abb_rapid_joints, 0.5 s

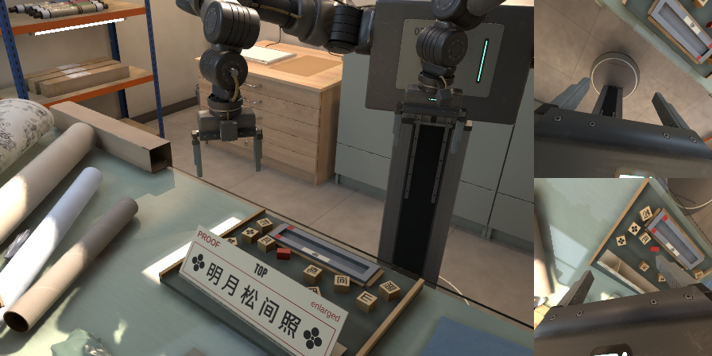R joints 118 50 -120 102 -78 16 109, 510 -397 226, 2 2 -100, -51 86 1, 110. L joints 134 -8 -111 125 -43 21 -135, 316 -19 255, 0 0 -100, 0 -100 0, 110. Torso joints 687. Camera 1316 -33 678, -83 -29 -48, -33 94 0
T_ROB_R: MoveAbsJ [118.2,50.1,-119.5,102.5,-77.7,15.5,108.7], vmax, fine, tool0;
T_ROB_R: g_MoveTo 110.0;
T_ROB_L: MoveAbsJ [134.3,-8.3,-110.8,125.5,-42.7,21.2,-135.3], vmax, fine, tool0;
T_ROB_L: g_MoveTo 110.0;
Set_torso [686.8];

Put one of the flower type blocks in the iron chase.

T_ROB_R: MoveAbsJ [119.1,49.6,-121.3,102.2,-78.1,16.2,110.0], vmax, fine, tool0;
T_ROB_L: MoveAbsJ [134.5,-8.2,-110.6,125.5,-42.7,21.4,-135.3], vmax, fine, tool0;
Set_torso [685.7];
